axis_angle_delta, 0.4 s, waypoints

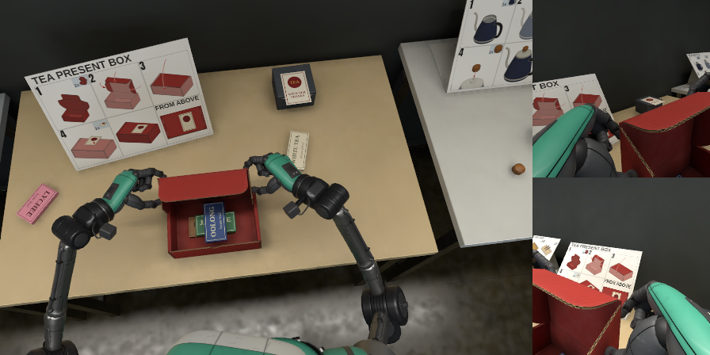R 582 -67 986, 15 67 -73, 88 24 41, 27, tips 14 16 124, 15 73 125, 6 43 73, -10 40 65, -22 39 58. L 580 155 985, 15 -67 -73, -89 22 -39, 29, tips 13 -15 124, 15 -75 125, 6 -43 74, -10 -40 65, -21 -39 59. Base. Camera 190 -62 1898, 39 -4 -92, -12 -99 0

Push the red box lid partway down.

right position: -1.4 1.1 -0.6; rotation: -0.42 -0.31 0.85 13.9; gripper: 2.8; thumb: 0.2 0.1 0.0; index: 0.0 0.4 0.0; middle: 0.0 0.0 0.1; ring: 0.0 0.0 0.1; little: 0.1 0.0 0.1
left position: -1.4 -1.0 -0.6; rotation: 0.42 -0.31 -0.85 13.9; thumb: 0.2 -0.2 0.0; index: -0.1 -0.3 0.1; middle: 0.0 0.0 0.0; ring: 0.0 0.0 0.0; little: 0.0 0.0 0.0
